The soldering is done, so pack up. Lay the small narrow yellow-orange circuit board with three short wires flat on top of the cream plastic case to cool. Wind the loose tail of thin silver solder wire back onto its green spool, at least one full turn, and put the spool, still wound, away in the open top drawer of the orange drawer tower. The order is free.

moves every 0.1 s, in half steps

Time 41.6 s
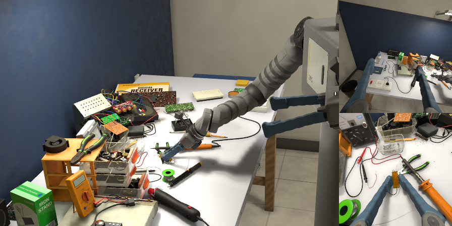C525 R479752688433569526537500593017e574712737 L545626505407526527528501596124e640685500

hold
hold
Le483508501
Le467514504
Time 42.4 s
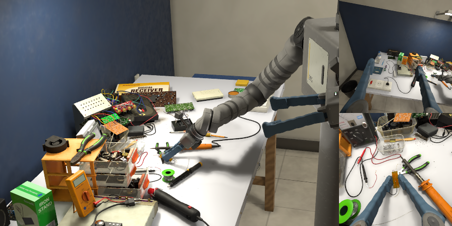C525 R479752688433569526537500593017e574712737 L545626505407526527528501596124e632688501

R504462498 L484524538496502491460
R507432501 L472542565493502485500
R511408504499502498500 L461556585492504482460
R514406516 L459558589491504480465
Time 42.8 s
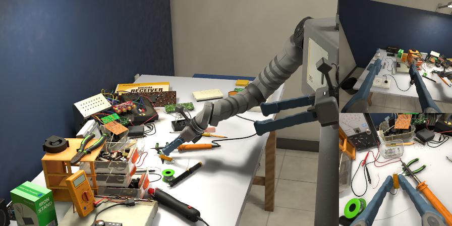C525 R480743688433570526537500593015e573712737 L541632513409532527529502596084e629689502

R511434515 L471542563
R508466512
hold
hold
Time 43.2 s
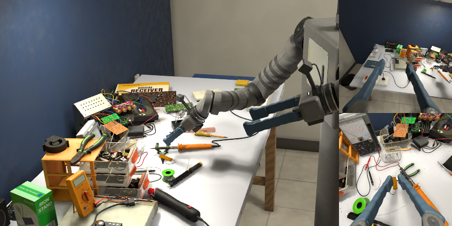C525 R482735690434570526537500593015e573712737 L538637521412538527530503595065e629688501

hold
hold
hold
hold
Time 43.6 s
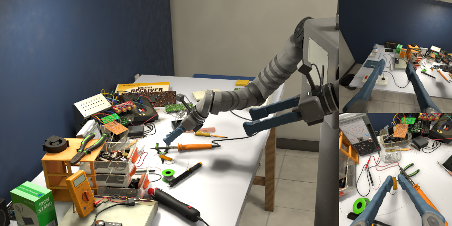C525 R482735690434570527537500593015e573712737 L538637521412539527530502595065e629688501

R500504500500500500511
R496520495
R490538493501500502500
R487560490501502502500
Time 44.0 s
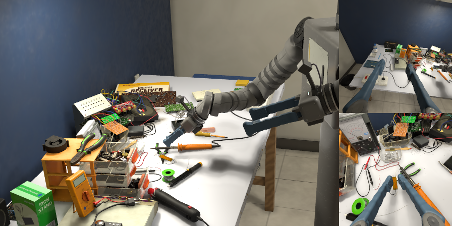C525 R481737690434570527538500593015e573712737 L538637521412539527530502595065e629688501

R485572491502502504500
R487572495
R490560498
R496540500
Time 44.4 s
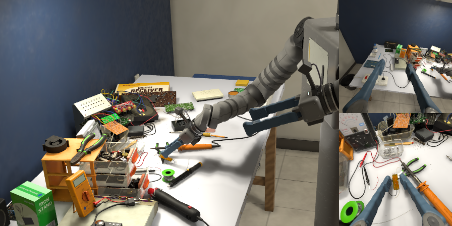C525 R479748689433569528539500592026e574713736 L538637521412539527530502595065e629688501

hold
hold
hold
hold
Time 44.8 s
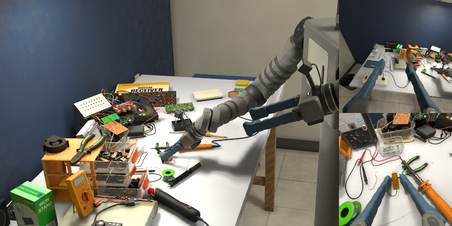C525 R479751689433569528538500592026e574713736 L538637521412539527530503595065e629688501

hold
R498504501
R498508501499500498500
R498512501
R498512501
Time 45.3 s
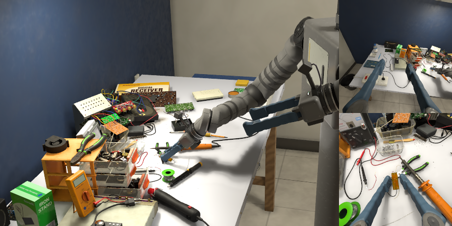C525 R479752689433569528538500592026e574712736 L538637521412539527530502595065e629688501

R500512500
R500514500
R500500500
hold
hold
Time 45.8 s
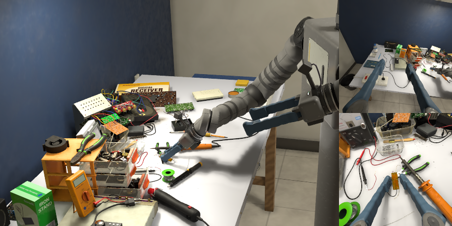C525 R479752689433569528538500592026e574713736 L538637521412539527530502595065e629688501

hold
hold
hold
R500500500500500500487
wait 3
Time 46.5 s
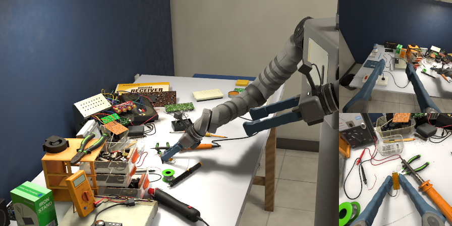C525 R479752689433569528538500592018e574713736 L538637521412539527530502595065e629688501

hold
hold
R500500500500500500495
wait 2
R502480499 L492512517498500496500
R504458498 L481524537496502491500
R507428501500502500500 L469542562493502485500
R511406506499504498500 L460554582492504482500
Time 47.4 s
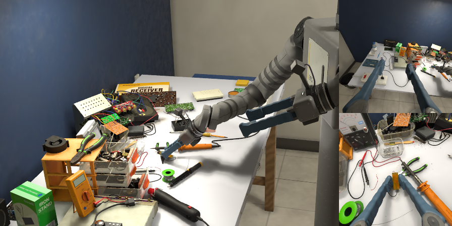C525 R479747689433569528538500592018e573712736 L535640525413542527531503595065e629687500

R520392526 L453564596490504478500
R527392551499504498500 L446570605489504476500e469448474
R535414583498506496500 L442572611489504476500
R540440609498508496500 L441572612491504475500
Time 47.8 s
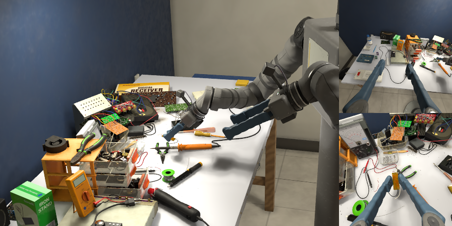C525 R483731695435570528540501592018e575712739 L527650541420554526533504594065e625679497

R543468621498508495500 L443570609491504475500e436412474
R543484625 L450568603492504477500e414434488
R542494628500506496500 L455566605490504478500e387468511
R544498632500506496500 L461566614490504478500e363492533
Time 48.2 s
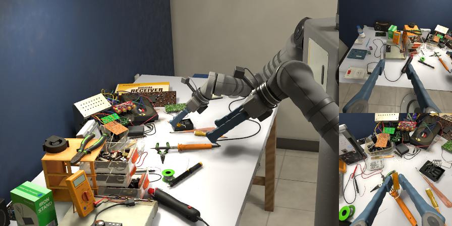C525 R490727715437572530544501590018e583707754 L518661558428566524535504593065e612668494

R545500635498506496500 L464566621490504478500e349504550
R544500638498506495500 L464566626489504476500
R545500640498506495500 L466568625489506476500
R545498640498506496500 L467568627489506476500e365480571
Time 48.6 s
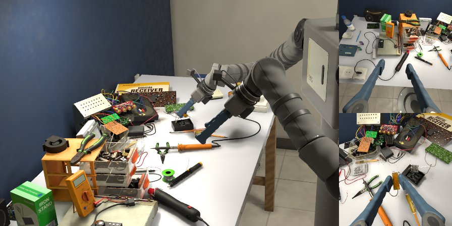C525 R496727734440573531547500588018e596694772 L513671575437574522537504593065e588669503

R546498637498506496500e581362597 L467568622489506476500e377462568
R544498632497504497500e573344586 L469568617489504476500e388448568
R539496616498504496500e552330571 L471562603490504478500e406448564
R529496590 L478550582492502482500e426456555
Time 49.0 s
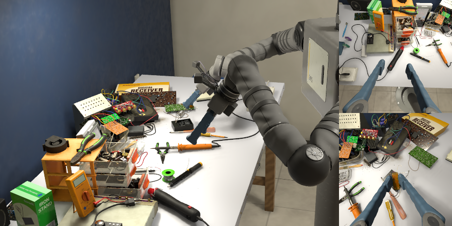C525 R503727756442575533550500587018e608671787 L507681594448583519541504591065e570662513

R521496567499502498500e518384531 L482540563494502487500e443468545
R516498554e532454512 L483532551495502489500e455480542
R516500554499502498500e550516499 L484530549496502491500e462486541
R522500569499502498500e575556491 L479536562496502486500e451482553
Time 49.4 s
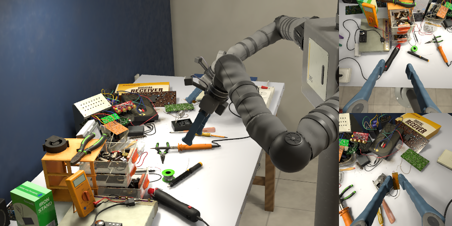C525 R507727768443576533551500586018e612659790 L504688606455588516542505591065e561658521

R532500595499504498500e593570483 L471550581494504483500e438486578
R541500622498506496500e600566479 L463560600492504477500e427480601
R546500637498506496500e595552477 L458568613489504476500e424480619
R550500642498508496500 L457570615489504474500
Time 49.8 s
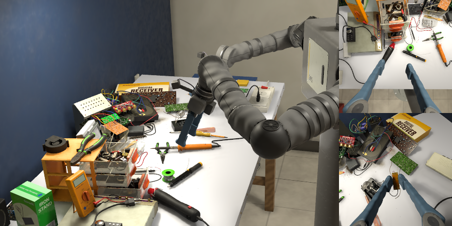C525 R512727785446577533552501585018e627669788 L499697620466593513544503590065e550655535

R550500642 L456570618489504474500
R548502643499506498500 L458572611488506473500
R548500641499506498500 L461572603486506469500
R548504641500508496500e529520487 L460578592487506471500
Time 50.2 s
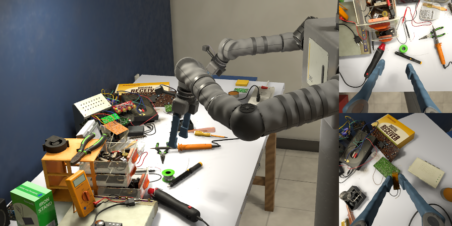C525 R519727807448578534555501584018e637672785 L492709637481598507547502588065e541654558

R547508639500510496500e516528486 L458590587491504475500
R545528631498508496500e505528487 L458600573494504481500
R540552620e500524489 L461604555495502485500
R535576598e496522491 L467594534494502487500
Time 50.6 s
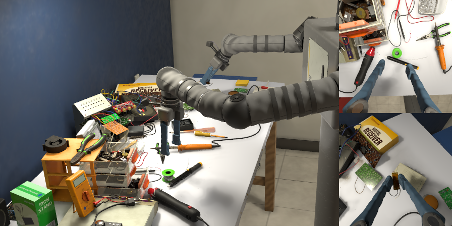C525 R526730828451580535558500581018e639676783 L485723650495600502549500587065e539657581

R526588572e491524491 L475580518496502491500
R516584545e489516496 L484556507498502495500
R510570526e489506500 L492534501
R506548513
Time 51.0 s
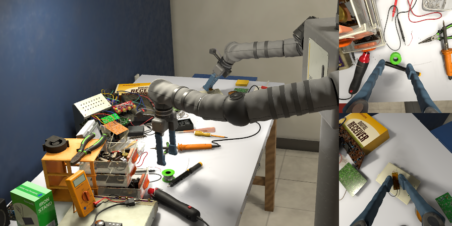C525 R529743838451580535559500581018e637678782 L482734652500600500550500587065e540661592

R502528505
R501512502 L498502501500500500500
hold
hold
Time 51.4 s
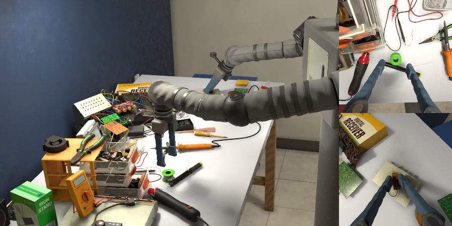C525 R530747839451580535559500581018e637678783 L482734652500600500550500587065e541661593

R500500500
hold
R500500500500500500516 L500510500
L502530499
L502552499498500501500
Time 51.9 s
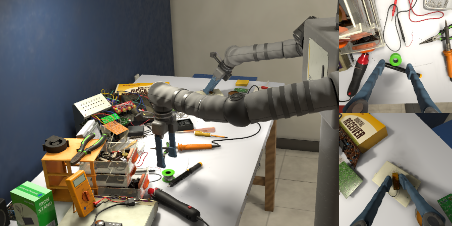C525 R530747839451580535559500581032e637678783 L482737652500600500550500587065e541662593

L502568499
L502568499
L500560500
L500544500
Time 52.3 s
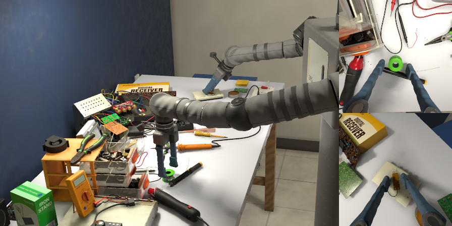C525 R530747839451580535559500581034e637678783 L482747652500600500550500587065e543667596

L500526500
hold
L500504500
hold
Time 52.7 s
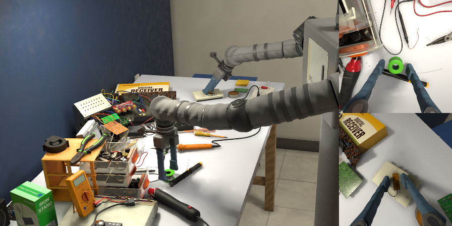C525 R530747839451580535559500581034e637678783 L482749652500600500550501587065e543669597

hold
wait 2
R500500500500500500506 L500500500500500500474
hold
hold
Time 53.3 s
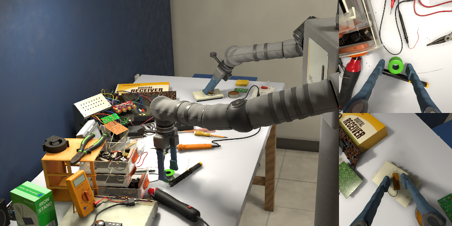C525 R530747839451580535559500581034e637678783 L482749652500600500550501587063e543669597

hold
hold
hold
R500498500 L500496500500500500494
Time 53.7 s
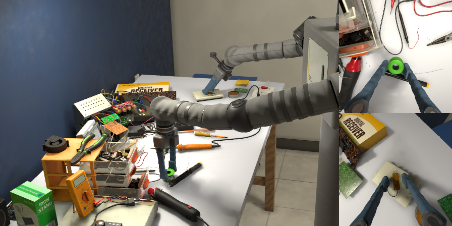C525 R530747839451580535559500581040e637678783 L482749652500600500550501587044e543669597

R502486499 L501480502503500503500
R501472497 L502458504508500507500
R502454495 L504428505512500512500
R501438488 L507404501518502516500e486484399
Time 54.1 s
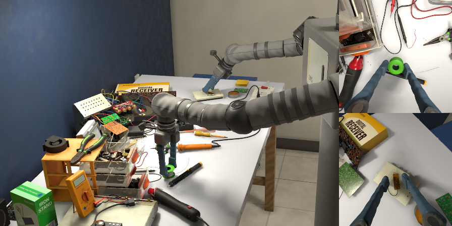C525 R530743838451580535559500581040e638677783 L482744652496600502550500587044e542667591

R498424475 L514384492522502519500e490484380
R495416460 L518378481526500523500
R490420443500498500500 L517394475527500527500
R485432432500494500500e512502497 L513420475531500530500
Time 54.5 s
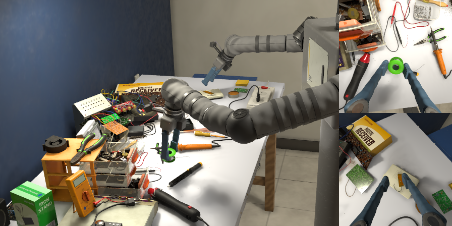C525 R530731833451580535559500581040e641674783 L484726650483597515551496586043e541665571

R482450431498484501500e509522490 L511444480534500531500
R481466432499474503500e511526486 L507460482534500533500
R479476424497466503500e512520488 L506466484534500533500
R474480408498464505500 L506470484535502535500
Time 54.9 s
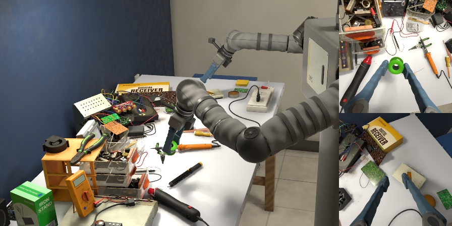C525 R527724822446579529549501587040e642677782 L486718647467589532552489585043e547672554

R471482397498466505500 L505470482535502535500
R471482390498468505500 L507472482535500535500
R470484389497468503500 L506472480535500535500
R469484387497468503500 L508472479536500536500
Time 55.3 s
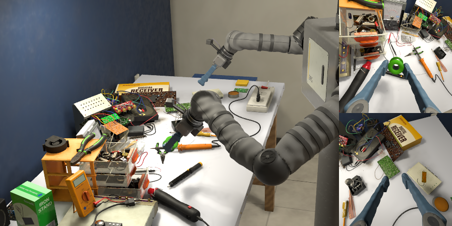C525 R522721805440578518532503595040e644678781 L487714645451573547555484582043e557683542

R469484387497470503500 L509472476536500536500
R469484387497470503500 L508472474536500536500
R469484387497470503500 L509472472535500535500
R469484387497470503500 L509474472535500535500
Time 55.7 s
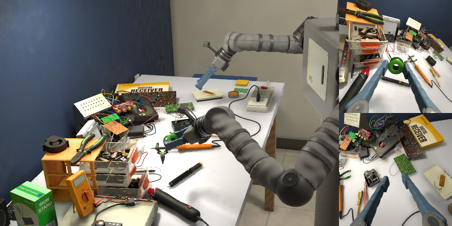C525 R517719787436577507516504599040e642676782 L488709641439552560559479578043e571694533

R469482387495468504500 L511474471535500535500
R471482386495468504500 L513474470536500536500e603568480
R472484388498468505500 L511476466536500536500e604570493
R471484386498470505500 L513476466536500536500e601566501
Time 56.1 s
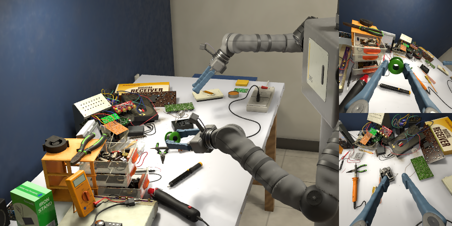C525 R513716769434575495499506600040e638674784 L490705636432528568563476574043e586704529

R471484386498470505500 L512476464534500537500e594556504
R471484386497470503500 L512476464534500537500e578542502
R471482386497470503500 L510478465533498534500
R472482388497470503500 L509480467534498527500
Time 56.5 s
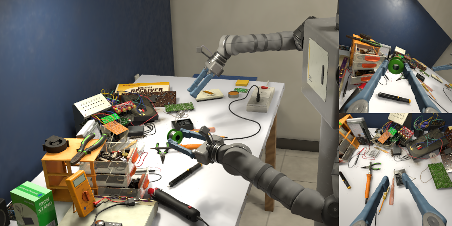C525 R508713751434574484483506598040e630671787 L492702631429502571568476569043e599711529

R472482388497468503500 L507486477540500502500
R472484388497468503500 L503492488550504475500
R471484386496468506500 L500496496567508444500
R471484386496470506500 L499498498581512422500
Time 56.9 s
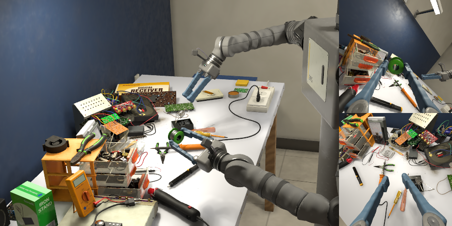C525 R503711733437572472467507594040e619662790 L492700628429488570566454559043e601711528

R472482388496470506500 L500500500591516409500
R471482390498470505500 L500500500597516404500
R473482391497470503500 L500500500599516403500
R473484391497470503500 L500500500599516403500
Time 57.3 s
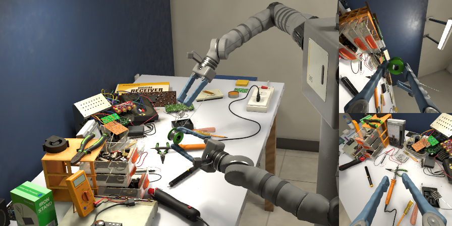C525 R499708718439570463454507588040e601639790 L492700628429488570538411524043e602711528

R476486388497470503500 L500500500597516404500e495494494
R475486386497468503500 L500500500595516405500e505506506
R475484384497468503500 L500500500595518405500e505506506
R475484384497468503500 L502500499595518405500
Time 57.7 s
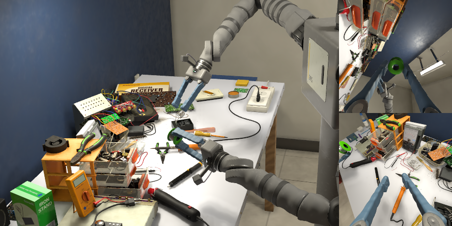C525 R494705699446568451438507578040e582621782 L492700628429488570480409465043e602712529

R474484382497468503500 L502500499597516404500
R475484384496468506500 L500500500597516404500
R479488395496464506500 L500498500599516403500
R487492407496464506500e412410377 L500500500598518401500
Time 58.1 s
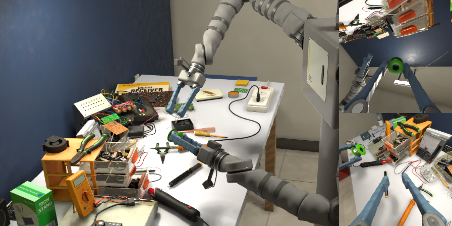C525 R490703680454566441425506566040e565609768 L492700628429488569439461431043e602712528

R491496412498470505500e429444400 L500500500598518401500
R496502408499480503500e448502447 L500500500599518403500
R505510399 L501500502599516403500
R511516392500494500500 L500500500599516403500
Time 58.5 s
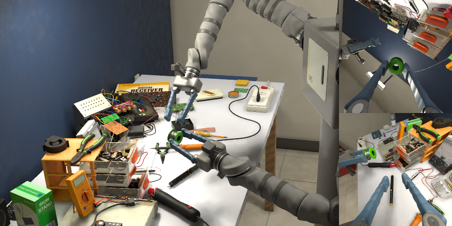C525 R489703665461565435417505555040e555605756 L492700628429488570431536436043e602712528

R519520400e465608516 L500498500595516405500
R522522407e460570485 L500498500594516407500
R524524417499502503500e457530458 L500500500593516408500
R527524422e455502439 L500500500596516407500
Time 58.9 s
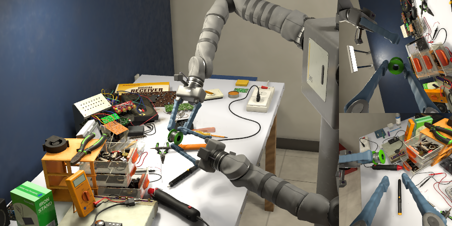C525 R493707650462566435416505554040e549618755 L492700628429488569461589476043e602712528

R527522433e460492439 L500500500597516404500
R524520446e467490445 L500500500597516404500
R517514464e478492460 L500500500590516412500
Re488496477 L500500500578514424500
